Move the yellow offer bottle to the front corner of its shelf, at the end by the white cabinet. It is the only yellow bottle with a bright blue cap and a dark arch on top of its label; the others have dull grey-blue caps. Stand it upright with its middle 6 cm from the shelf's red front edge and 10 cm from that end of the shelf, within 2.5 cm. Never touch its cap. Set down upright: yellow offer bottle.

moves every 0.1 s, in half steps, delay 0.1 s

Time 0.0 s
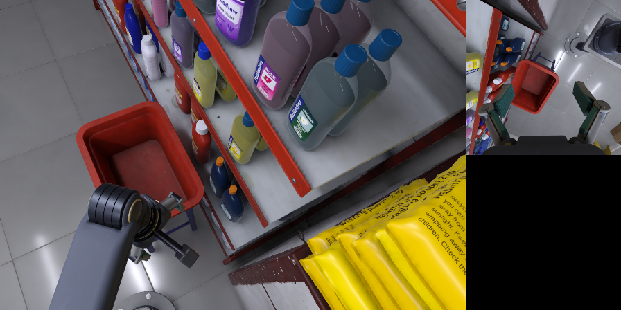C566 R485657277517599503446512416096e460623205

hold
R500502500502500498500
R498502500503498495500
R495504505506494489500
R494508509511492482500
R494510513514492475500
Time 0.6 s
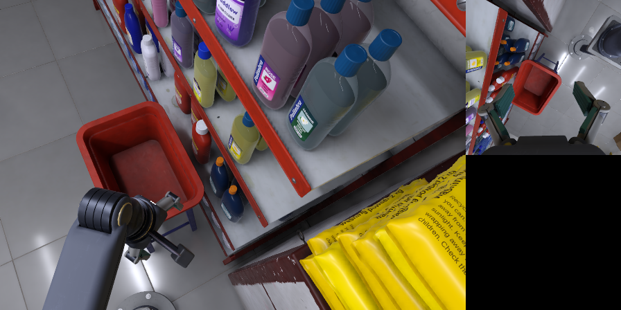C566 R484659278525597509451520415096e459623202

R492510520514492469500
R489508527512492465500
R489508530510492466500
R490508534506492466500
R491508538504492465500
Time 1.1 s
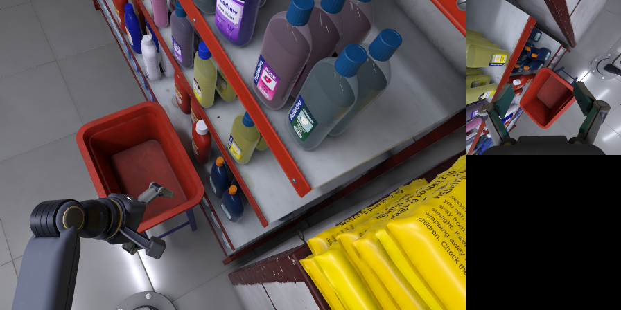C566 R482661285552583521468542415096e457624200

R492510544503490463500
R493510548500490465500
R494508556498488466500
R499510561496486466500
R503510569492486467500
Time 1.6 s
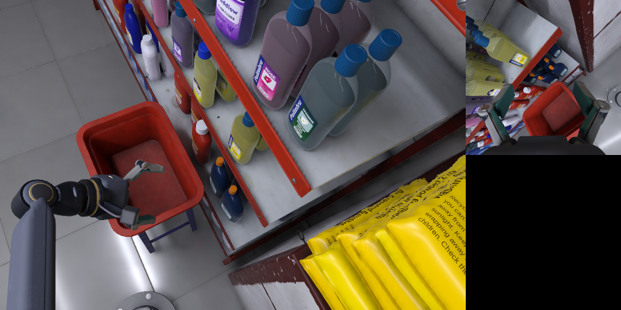C566 R480663298573563526490548413096e459622210

R505508579488486470500
R506508588488484470500
R508510596486484470500
R506514599485486472500
R507518602485488474500
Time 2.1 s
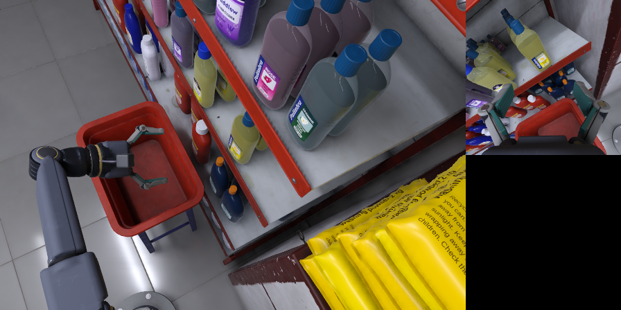C566 R482666324585542531516534407096e469627243

R507520602487486476500
R507522602486486478500
R507522604486484478500
R510524606486484480500
R514524605485482485500
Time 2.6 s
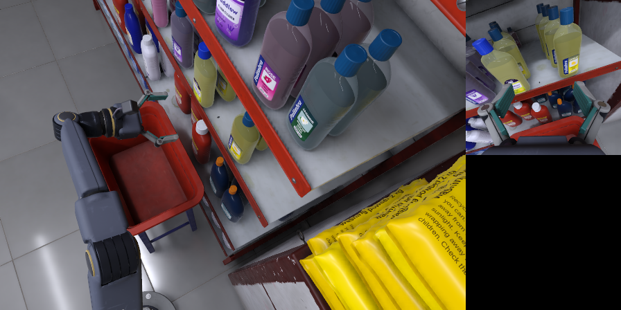C566 R484673353588529536533516407096e468642267

R516522607486480488500
R517520599488482490500e499564557
R514518587490484492500e500568553
R513514569493488493500e493558540
R507510546495492495500e489542527
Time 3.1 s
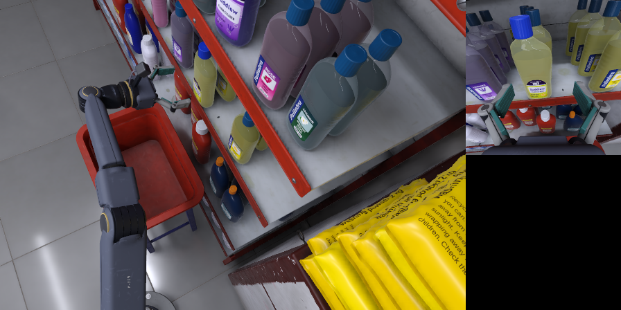C566 R487678376586527544545503411096e467657281

R501504524497496496500
hold
hold
hold
hold
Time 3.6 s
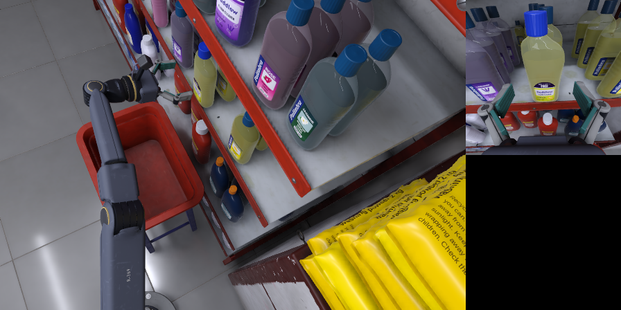C566 R487679381585526546547500412096e464664285

R509502504
R518506509
R531510514
R543512520
R550516525
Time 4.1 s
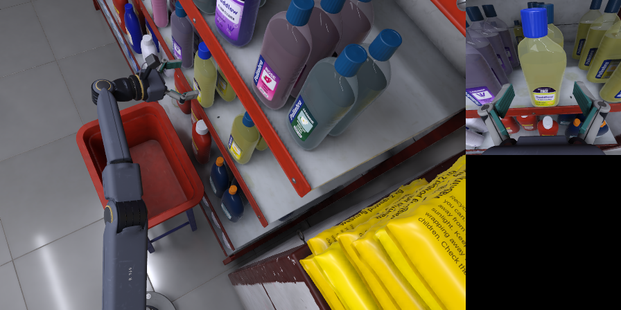C566 R493681383585526546547500412096e466665285

R548516526500500500500
R541512521
R532508516
R521506512
R512504508
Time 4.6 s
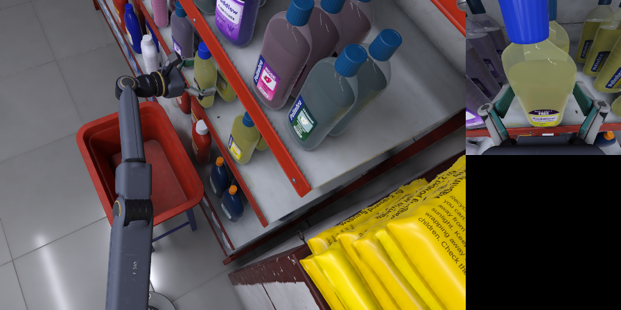C566 R504684389585526545547500412096e467674289

R505502503
hold
R500500500500500500478
hold
hold
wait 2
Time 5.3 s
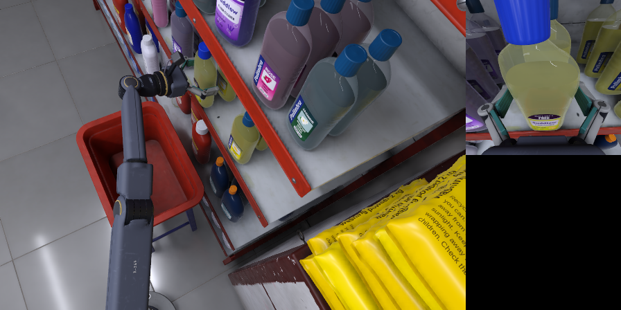C566 R505685390585526546547500412096e467676290

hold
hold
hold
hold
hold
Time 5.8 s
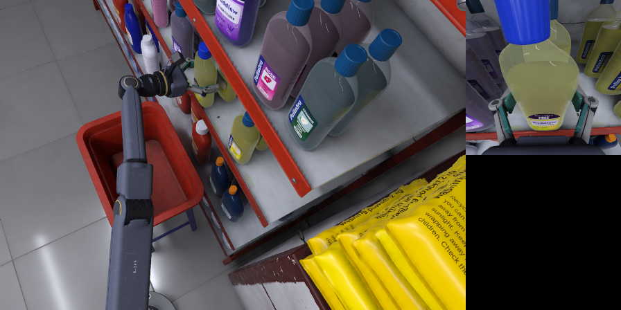C566 R505685390585526546547500412080e467676290

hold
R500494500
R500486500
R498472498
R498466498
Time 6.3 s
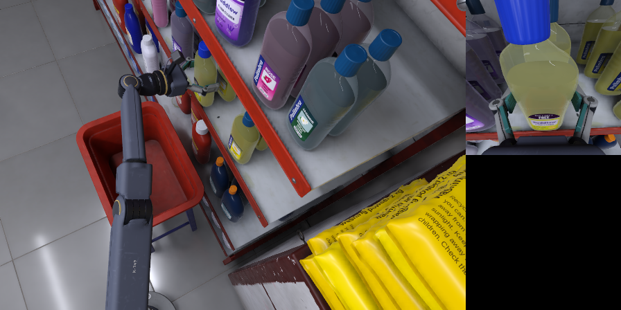C566 R505682390585526545547500412081e466676290

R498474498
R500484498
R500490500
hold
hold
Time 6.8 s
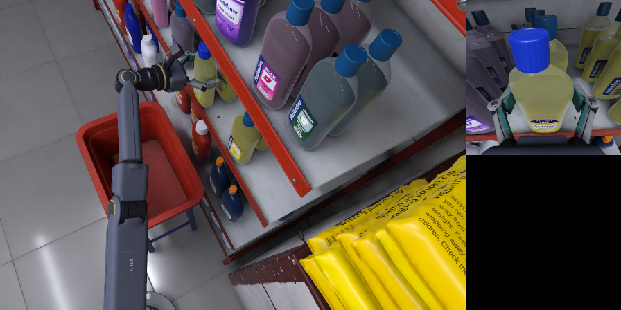C566 R504678389585526545547500412082e464678291

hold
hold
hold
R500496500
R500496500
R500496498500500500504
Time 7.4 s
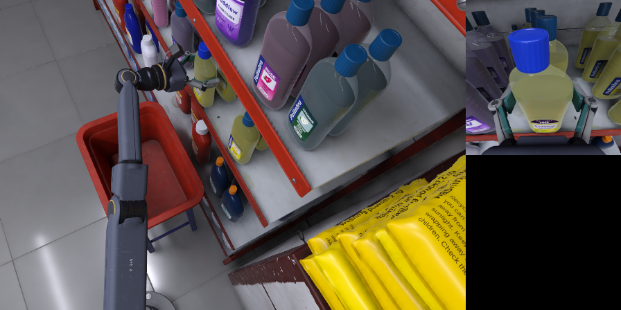C566 R504678390585526545547500412081e463679291

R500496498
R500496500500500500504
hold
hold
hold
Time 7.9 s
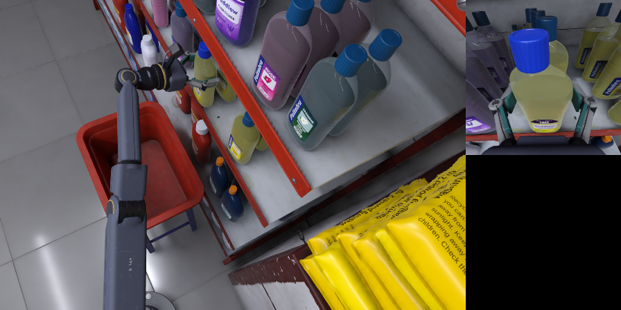C566 R504678390585526546547500412080e462679291

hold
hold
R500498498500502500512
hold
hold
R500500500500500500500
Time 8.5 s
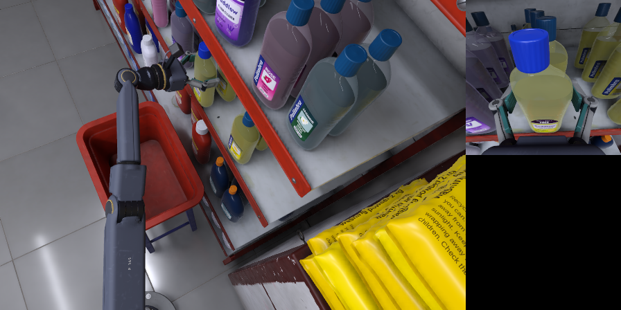C566 R504677389585526545547500412082e461681291

Re506494499
hold
R500504500
R500510502
R500518502
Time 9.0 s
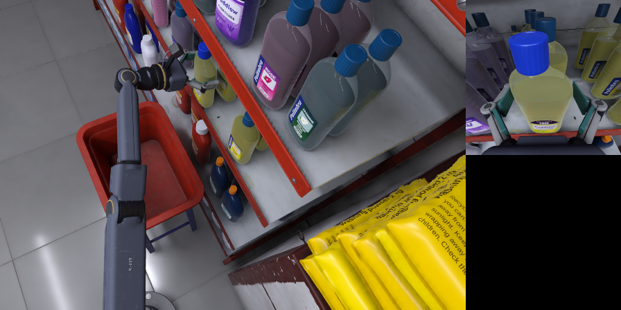C566 R504677389585526545547500412092e462680291

R500528502
R502528502
R500522500
R500514500
hold
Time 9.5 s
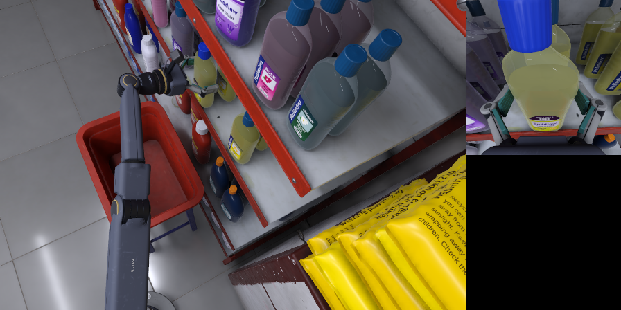C566 R504684390585526545547500412092e465677291

hold
R500500500500500500482
hold
hold
hold
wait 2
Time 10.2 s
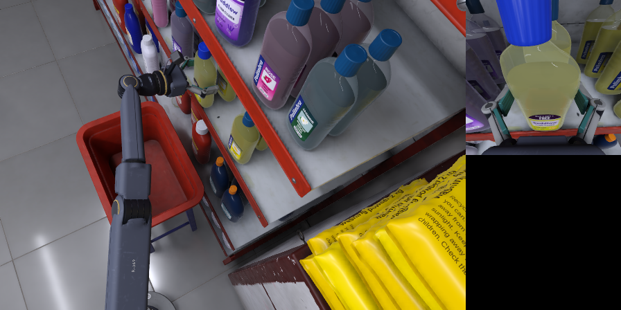C566 R505684390585526545547500412085e466677291

hold
hold
R500500500
R500494500
R500486500
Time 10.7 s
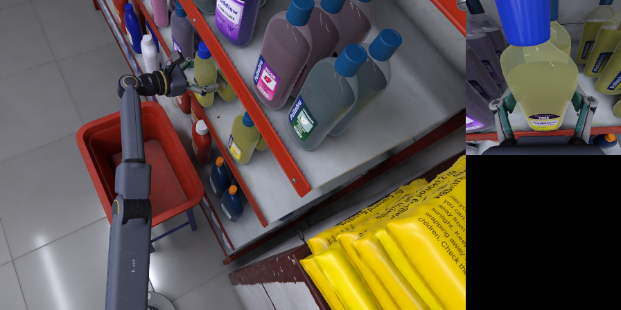C566 R505684390586526545547500411080e466677291

R498474498
R498466498
R498468498
R498476498
hold
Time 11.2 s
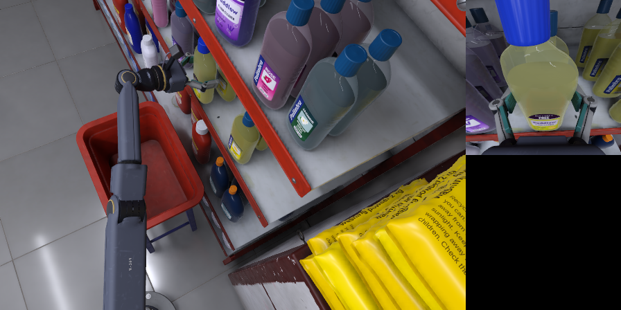C566 R504679390585526545547500412080e462680291

hold
hold
R491496498e513478493
R482496491
R467496478
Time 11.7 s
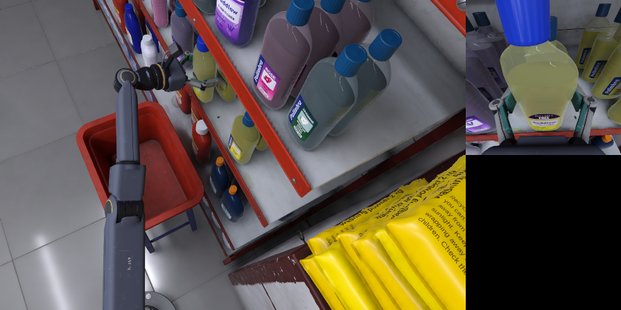C566 R503678389585526545547500412080e462679291

R459498465
R460498451
R472500436
R495498420e546414440
R519498409
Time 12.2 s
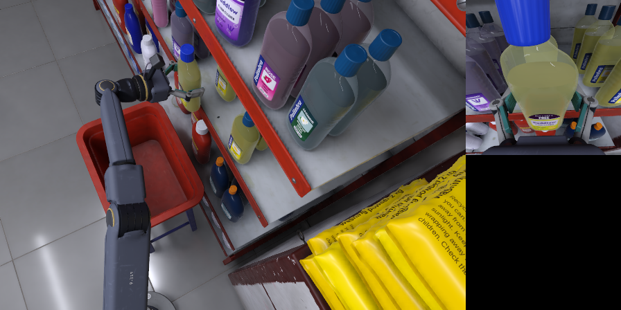C566 R494677379585525546547500412080e469659282

R538498407500500502500
R548498408
R552498407498500500500
R550498409
R550498409
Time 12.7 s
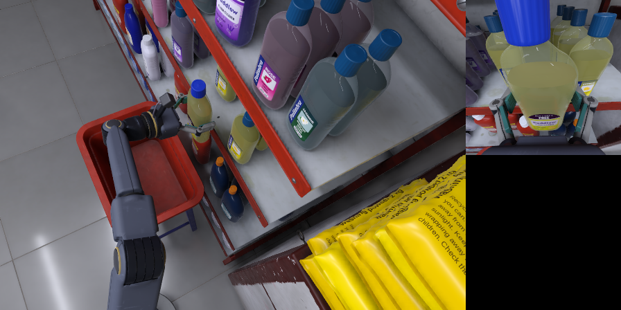C566 R504677353585525547548500412080e479638260

R552498409
R552498409500500500500
R550498409
R552498411
R555498414
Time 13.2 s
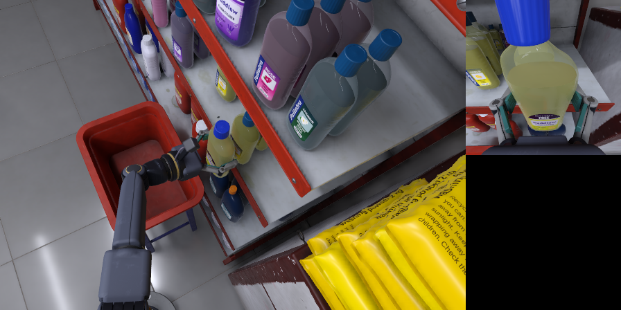C566 R518677328584525548549500413080e477626237

R560498432
R568498453
R576498480498500500500
R578498504
R575498522
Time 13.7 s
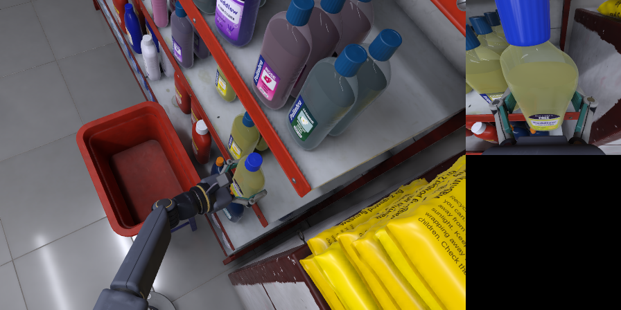C566 R536677313584526547549500413080e472623225

R569500532
R553506531
R537514524e543514524
R519522515
R507526505
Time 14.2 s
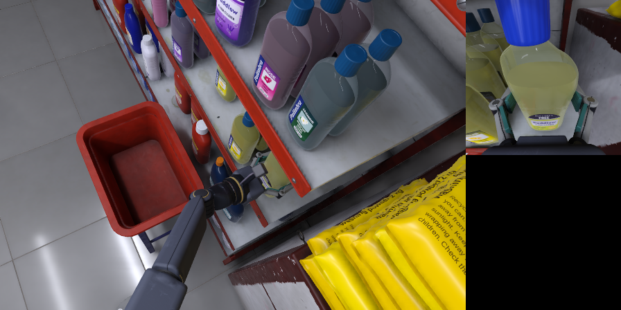C566 R552679319584526547549499413080e484626232

R498522502
R498514500
R500506500500500502500
R500502500
hold
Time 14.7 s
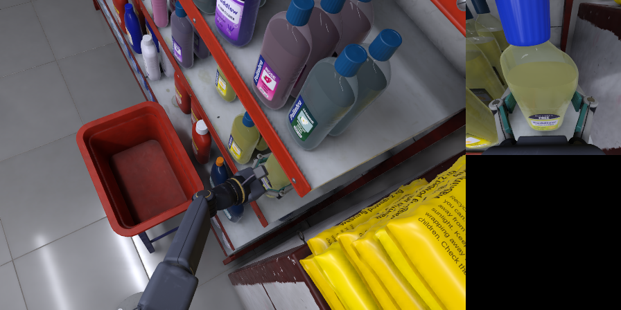C566 R553684320584526547549500413080e487627234

hold
R500504500500500500516
hold
hold
R500502500
hold
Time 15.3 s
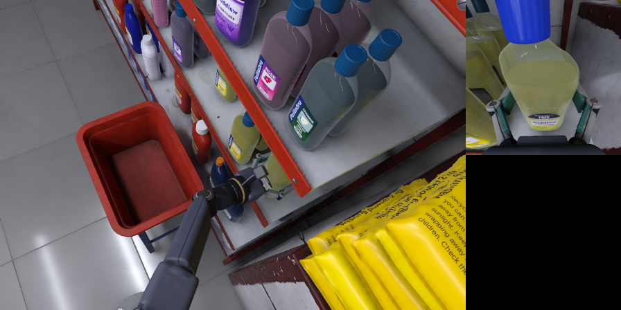C566 R553685320584526547549500413092e487628234

hold
R496498499
R489494494
R477488486
R463480478
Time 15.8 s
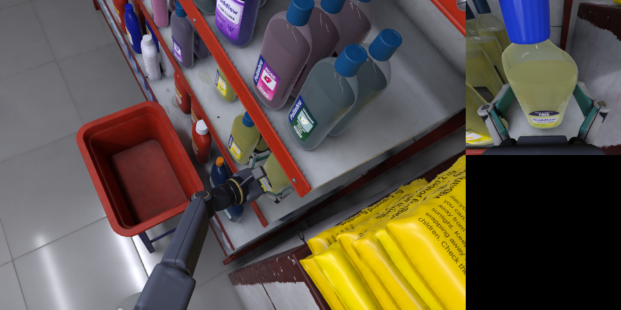C566 R551683319584526547549500413096e484626233

R448472471
R434464466
R434464464
R443468468
R457476476
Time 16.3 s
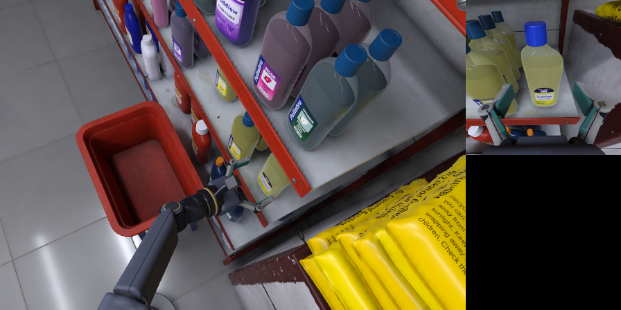C566 R536675310584525548549500413096e471623223

R471484485
R484492493
hold
hold
hold
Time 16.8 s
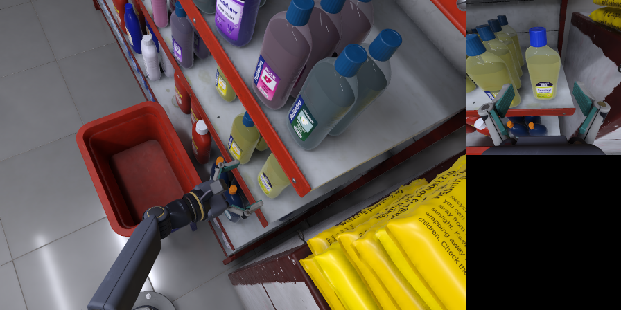C566 R530672307584526547549500413096e464622217

hold
hold
hold
hold
hold
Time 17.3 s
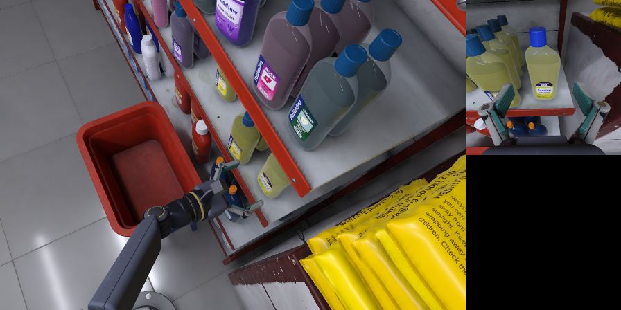C566 R531672308584526547549500413096e464622217

hold
hold
hold
hold
hold
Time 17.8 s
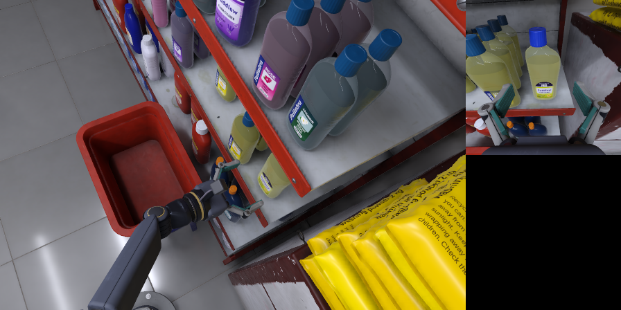C566 R531672308584526547549500413096e464622217

done
